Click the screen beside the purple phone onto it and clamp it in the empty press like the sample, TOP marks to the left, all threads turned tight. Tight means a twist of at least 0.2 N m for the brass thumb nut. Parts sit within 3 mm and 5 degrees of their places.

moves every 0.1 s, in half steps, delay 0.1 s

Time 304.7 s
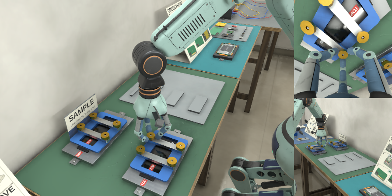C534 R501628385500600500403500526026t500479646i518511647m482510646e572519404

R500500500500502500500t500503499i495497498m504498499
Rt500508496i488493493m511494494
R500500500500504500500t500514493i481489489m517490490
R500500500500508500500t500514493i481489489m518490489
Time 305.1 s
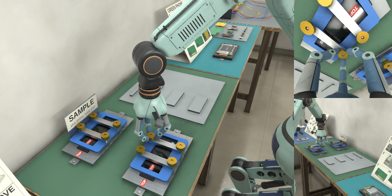C534 R501628385500600500404500527022t500481646i517510646m483509646e572519404

R500498500500514500500t500514493
R500498500500526500500t500514493i481488488m519490489
R500498500500532500500i480488488
R500498500500522500500m518488489
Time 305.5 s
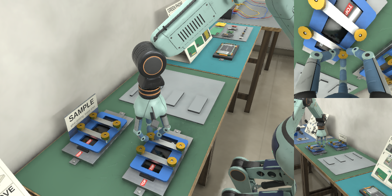C534 R501628385500600500410500544021t500482645i517508646m485510645e571519404

Rt500514493i479491488
Rt500516492i477491487m518486488
Rt500518491i474490484m520485486
R500498500500504500500t500521488i471487480m524482482
R500498500501528501500
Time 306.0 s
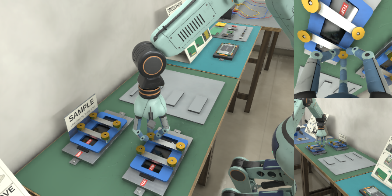C534 R501628385500600500412500547020t500482645i517508646m485510645e571519404

R500498500501550501500i471488481m523482482
R500498500500540500500
Ri469491481m521479483
hold
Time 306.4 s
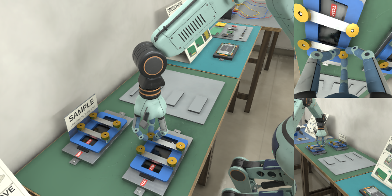C534 R501628385500600500426500567020t500482645i518505645m488512645e571519404

Ri467493480m520477482
R499498499500506500500
R500498500500530500500m519476482
R500498500501552501500
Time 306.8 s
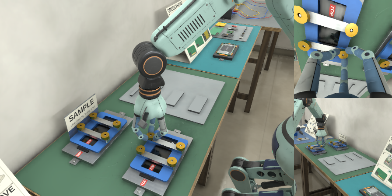C534 R501628385500600500429500571020t500482645i518505645m488513644e571519404

R500498500501540501500t501521488i466495480m518474482
R501498501500516500500i468499482m518472482
Rt501520489i469501483m517470482
R503498503500502500500
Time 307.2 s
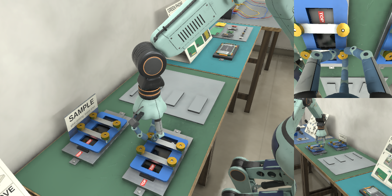C534 R500628385500600500446500584019t500482645i516502644m488514645e571519404

Rt501515492i476499487m515477486
Rt500505498i492499497m506493497
R503496503500498500500t500499500i501501500m499500500
R504494502500482500500t500497500i502502500m497501500
R501494501500466500500i501503500m496501500
R500484500500458500500
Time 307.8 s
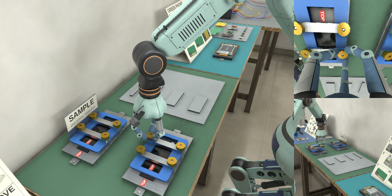C534 R501628385500600500442500581024t500480645i519503645m487516645e572518404

R499472496500456500500t500499500
R488472475500456500500i502503500m498499500
R474480453500456500500t500498501i502505501m496498501
R469494442500456497500t500498501i502506501m496497501
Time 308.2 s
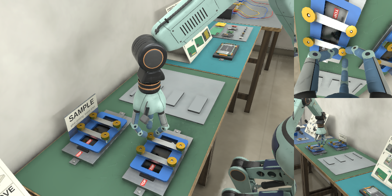C534 R499622382499600500416499555028t500478645i520506645m483516645e572518402

R472504445499456499500t500498501i501505501m496498501
R479518462500456500500t500498501i501503501
R490528480500460500500
R496528493499476501500
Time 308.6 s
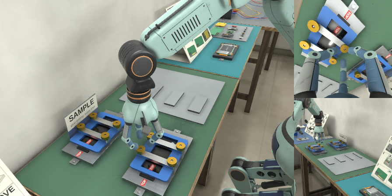C534 R494624372500600500404500528032t500476646i521511646m480513646e568523398

R500522500499492501500i500501500
R501510501
hold
R500500500
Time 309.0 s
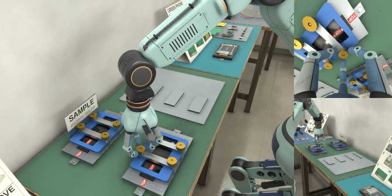C534 R493628371500600500402500518033t500475647i521512647m479513646e566525397

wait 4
R500502500
hold
hold
hold
Rt500505500i496497500m503497500
hold
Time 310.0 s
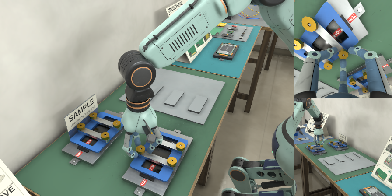C534 R493628371500600500402500518033t500475647i521512647m479513646e566525397

R500500500500502500500t500506500i496497500m504497500
Ri499500500m504498500
R500500500500502500500t500504498i494497497m504498498
R500500500500504500500t500510495i486492493m511493494
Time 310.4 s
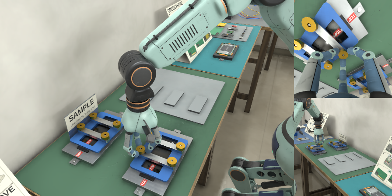C534 R493628371500600500402500519025t500481647i519511647m483510647e566525397

R500500500500508500500t500513493i482490490m515491491
R500498500500514500500t500512494i484491491m514492492
R499498501500524500500m513493493
R499498501500532500500i483491491m514492492
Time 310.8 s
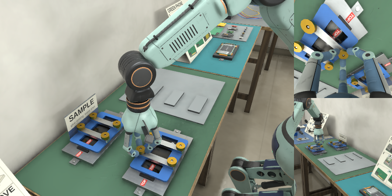C534 R493629371500600500403500525021t500482646i517510646m484509645e566525397

R500498500500522500500t500512494
R500498500500508500500t500513494i482492491m513490492
Ri480492490m514489492
Rt500516492i478491487m516487489
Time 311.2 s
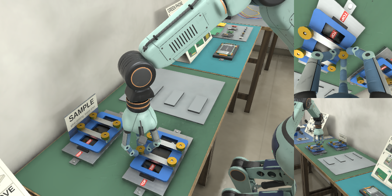C534 R493629371500600500408500539021t500482646i518508646m485511645e566525397

Rt500518491i475490486m519486488
Rt500518490i475489485m519485487
hold
R500496500i475490485
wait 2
R499496501501530501500
R499496501501554501500
R499496501500540500500
Ri473493485m517482487
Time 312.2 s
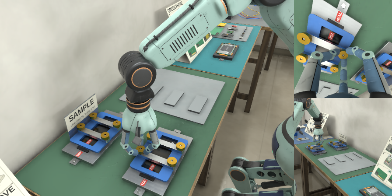C534 R493629371500600500417500556020t500483646i518506646m487512645e566525397

R499496501500504500500i472495485m515480487
hold
R499496501500506500500
R499496501500530500500i472496485m514479487
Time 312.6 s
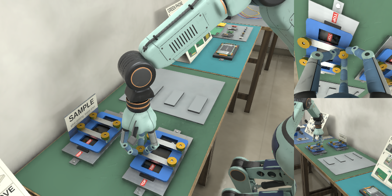C534 R493629371500600500421500561020t500482646i518505646m487512645e566525397

R499496501501552501500
R499496501501540501500t501518491i471498485m513478487
R501498501500516500500
Rt501518490i473501486m514475486
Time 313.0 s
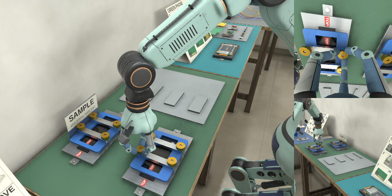C534 R493628371500600500439500579020t500482646i516504645m486513645e566525397

hold
Rt501514493i480498490m514482489
Rt500505498i493500497m504494497
R503496503500500500500t500499500i501501500m499500500
R503494503500486500500t500497500i502502500m497501500
R503492503500472500500t500497500i502502500m496501500
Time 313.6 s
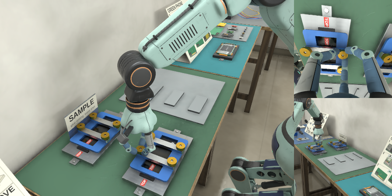C534 R493628371500600500439500579023t500481646i518504645m486514645e566525397

R501482501500466500500
R506472500500462500500t500499500m499500500
R532474503500462500500t500498500i501503500m499499500
R562482506501462499500i501504501m497498501
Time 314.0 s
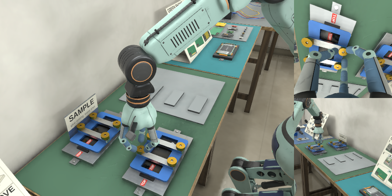C534 R494624371499600500422500562028t500478646i520506645m483515645e568523398

R585490507500462500500t500498500i501505501m497498501
R596498507500462500500m497499501
R589500509500464497500t500499501
R573502506500464497500i501502500
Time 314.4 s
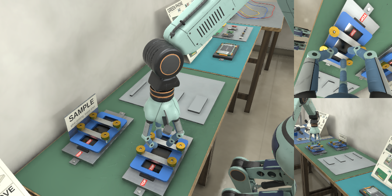C534 R511622373499600500407499537032t500476646i521511646m480513646e579513401

R549516504499462499500
R527528503500466500500
R511528501501480499500
R503522500
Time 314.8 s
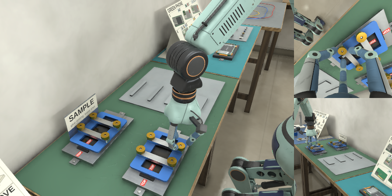C534 R522626374499600500400499509034t500475647i522513646m479513646e584509403

R500512500
R500504500
hold
hold
hold
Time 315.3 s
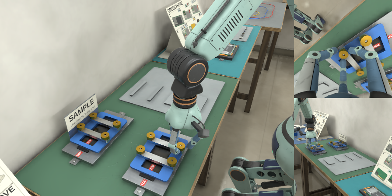C534 R523628374500600500400500508034t500475647i522513646m479513646e583510402

hold
R499502499
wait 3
Rt500506499i497498500m504497500
hold
Rt500505500i497498500m504497500
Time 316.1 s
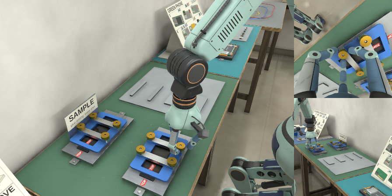C534 R522628374500600500400500508029t500478646i521512646m481512647e583510402

Rt500499500i496498500m503498500
R500500500500502500500m500499500
R500500500500504500500t500501500i500501500m501499500
R500500500500508500500t500511496i489494494m512493494
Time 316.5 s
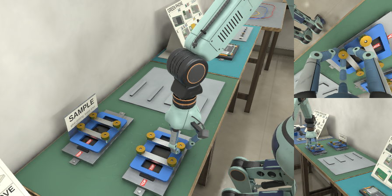C534 R522628374500600500400500509025t500479646i518510647m483510647e583510402

R500500500500516500500t500520491i478488487m523487486
R500500500500526500500t500520490i477487486m524486484
R500500500500530500500t500518491i479488487m522487486
R500498500500522500500t500516492i480489489m520487488
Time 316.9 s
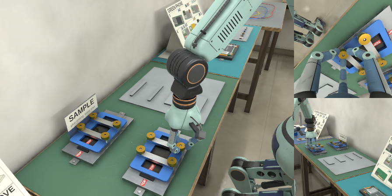C534 R522628374500600500402500521020t500482646i517509645m485510646e583510402

Rt500512494i484494492m514489491
Rt500513493i482494491m515487490
Rt500514493i480493490m516486490
R500500500500504500500t500516492i479492488m517485488
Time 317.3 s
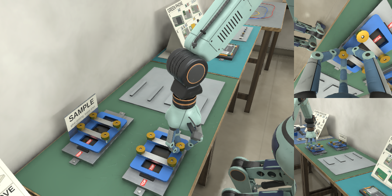C534 R522628374500600500405500530020t500482646i518508646m486511646e583510402

R500500500500530500500
R500498500500552500500i479493489
R500498500500538500500
R500498500500514500500i477496489m515482488
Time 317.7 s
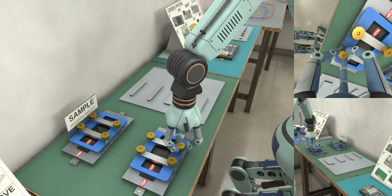C534 R523628374500600500414500551020t500482646i518506645m487512646e583510402

hold
hold
Ri476497489m514480488
hold
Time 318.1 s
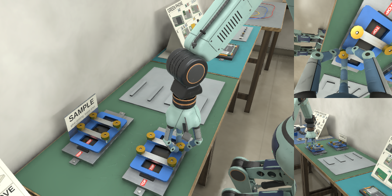C534 R523628374500600500415500553020t500482646i518506645m487512646e583510402

Ri476498489m514479488
hold
hold
R500498500500532500500
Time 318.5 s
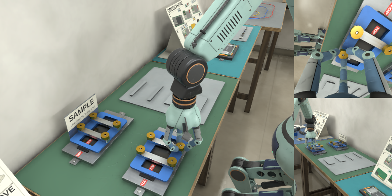C534 R522628374500600500415500553020t500482646i517508645m486511646e583510402

R500498500501556501500t501516492i477498489m514481488
R499498501501542501500
hold
hold
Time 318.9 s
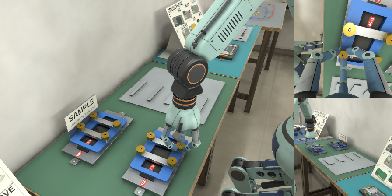C534 R522628374500600501432499573020t500482646i517508645m486510646e583510402

R500498500500530500500
R500498500500554500500t501516492i476499489m514480488
R499498501500542500500
hold
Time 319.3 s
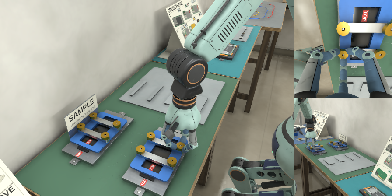C534 R522628374500600500452500588021t500482646i517508645m486510646e583510402

hold
hold
R499498501499530501500t501516492i476500489m513479489
R499498501500554500500
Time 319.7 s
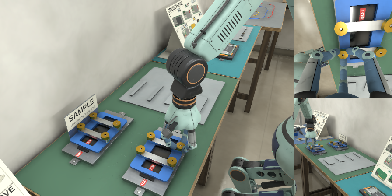C534 R522628374500600500455500589021t500482646i517508645m486510646e583510402

R500498503500542500500
Rt501516491i481492490m516488489
Rt501516492i492486494m515497492
Rt501515493i495484495m514503495
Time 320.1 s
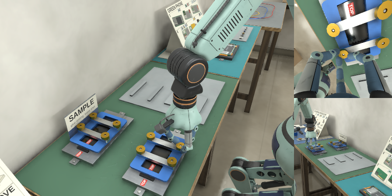C534 R523628374500600500478500597020t500482646i508517644m484497644e583510402

Rt501511495i493492496m508499497
Rt500504498i497496498m503500499
Rt500499500i499501500m499499500
R497500500t500497500i502502500m498501500
R497500500500498500500t500496500i503503500m497502500
R500500500500496500500
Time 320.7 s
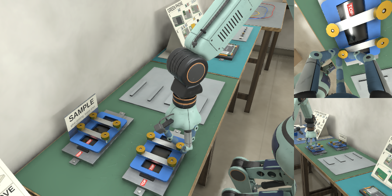C534 R522628374500600500478500598025t500479646i510519644m481498644e583510402

R500500500500496500500t500499500i501501500
R500500500500490500500i501500500m498502500
R500500500500478500500t500499500i505496501m498507501
R500500500500452500500i507494502m499510502
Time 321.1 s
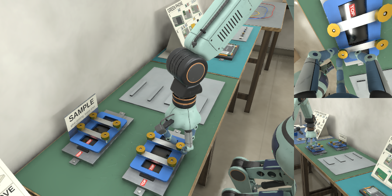C534 R522628374500600500472500596029t500477646i512520644m479500644e583510402

R500500500500428500500i507495502m500509502
R500500500500416500500t500499500i505497501m500506501
R500500500500414500500i503498501m500504501
R500500500500414500500
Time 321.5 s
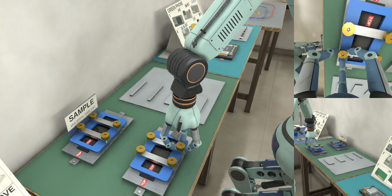C534 R522628374500600500421500562033t500475646i520513646m479511646e583510402

R500500500500422500500i501499500
R500500500500450500500
R500500500500482500500
hold
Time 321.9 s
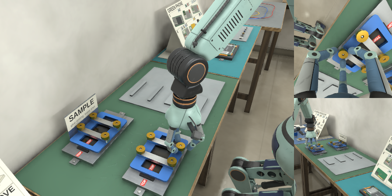C534 R522628374500600500404500528033t500475646i521512646m479512647e583510402

hold
hold
hold
R500502500
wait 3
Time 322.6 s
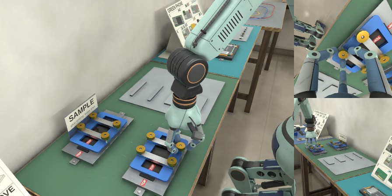C534 R522628374500600500404500528033t500475646i521512646m479512647e583510402

Rt500505500i496498500m505497500
hold
Rt500505500i496498500m505497500
R500500500500502500500t500502500i499499500m501499499
Rt500506497i491495496m509495495
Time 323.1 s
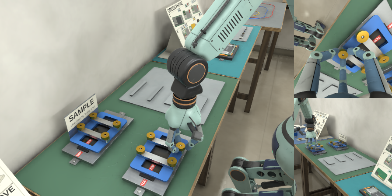C534 R522628374500600500404500529024t500480647i518511647m483510647e583510402

R500500500500504500500t500512494i484491491m516491490
R500500500500508500500t500514493i482489489m518490489
R500500500500514500500i482489490m518490490
R500498500500526500500t500515493i481489489m519489489
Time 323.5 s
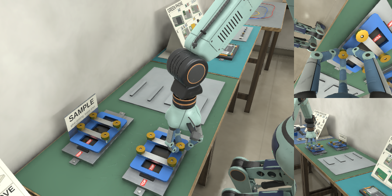C534 R522629374500600500406500533021t500482645i517509646m485509645e583510402

R500498500500532500500t500515492i479489487m519488488
R500498500500522500500t500517491i477489486m520486487
Rt500519490i473489484m521484485
Rt500520489i471489482m522482484
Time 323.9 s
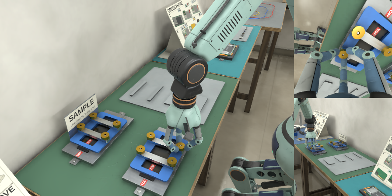C534 R522629374500600500413500549020t500482645i518507645m487510645e583510402

Ri471490482m521482484
R500498497500506500500i471490483
R500498497500530500500
R500498500500552500500
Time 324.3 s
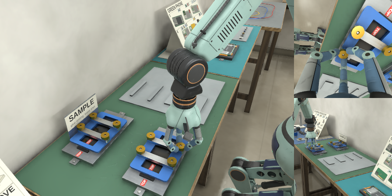C534 R522629374500600500415500552020t500482645i518507645m487511645e583510402

R499498499500540500500i470492482m520480484
Ri469494482m518477484
Ri470496484m518475484
Rt501519490i471498485m518475484
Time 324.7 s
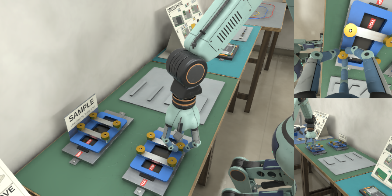C534 R522628374500600500428500569020t500482645i517504645m488513645e583510402

R501498501500506500500
R501498501500530500500t501518490i471499485m517474484
R501500501500552500500
R501500501500540500500i471501485m515473484
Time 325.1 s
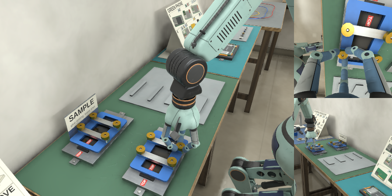C534 R522628374500600500438500579020t500481645i516507645m487513646e583510402

R503500500t501519490i474495485
R501500501500506500500t501519490i473495484m518476483
Rt501520490i472494484m519477483
R500500500500502500500
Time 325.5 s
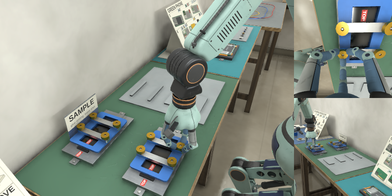C534 R522628374500600500448500586020t500481645i516509645m485509646e583510402

Rt501515493i479492489m518485488
R500498500t500505498i492499497m505493497
Rt500499500i501501500m499500500
R500498500t500497500i502502500m497501500
R500494500t500495500i503503500m495502500
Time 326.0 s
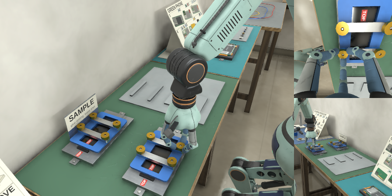C534 R522628374500600500449500586025t500479646i519509646m484511646e583510402

R500482500t500482500i514510500m482509500
R501468501500498500500t500472500i524515500m474514500
R505458506500484503500t500465500i531519500m469518500
R508454512500466506500t500464500i533519500m468519500
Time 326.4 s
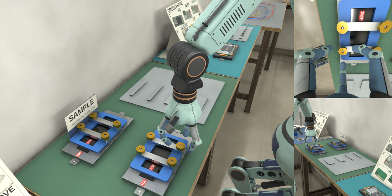C534 R523623374500600500447500585068t500456646i535520646m464521647e585509403

R512460519501448507500t500469501i527516501m473515501
R513470523501434510500t500482500i520512499m480511499
R514474525502428511500t500492500i510506499
R516474526505428512500t500496499
